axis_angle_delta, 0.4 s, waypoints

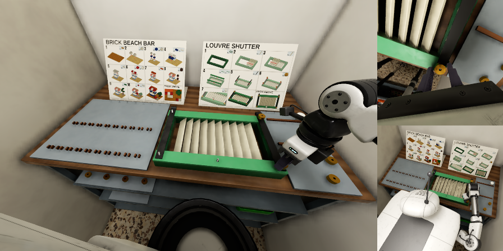R 493 -217 890, 0 -1 -100, 66 -75 0, 34. Base. Camera 249 18 1241, 68 16 -72, 22 -97 0

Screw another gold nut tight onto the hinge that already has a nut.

position: 0.0 0.0 0.0; rotation: 0.00 0.00 1.00 22.2
base: 0.0 0.0 0.0
